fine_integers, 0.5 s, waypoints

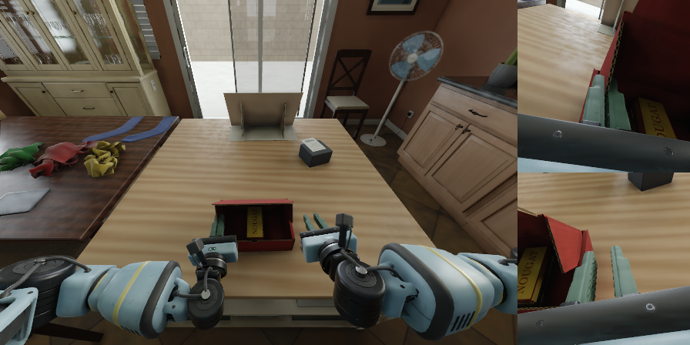R 474 -147 142, 91 7 -40, 12 -99 10, 18. L 492 118 112, 99 7 -11, 7 -100 5, 2. Base. Head 0 42. Camera 204 0 559, 74 0 -67, 0 -100 0
47418,-14712,14157,26030,2378,17081,1804,49154,11774,11175,-23199,-1338,-20899,202,0,0,0,10,7332

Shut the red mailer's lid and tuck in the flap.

50841,-14698,18311,26148,7364,14439,1804,49153,11765,11075,-23237,-1358,-20845,0,-1,-1,-1,-8,7337
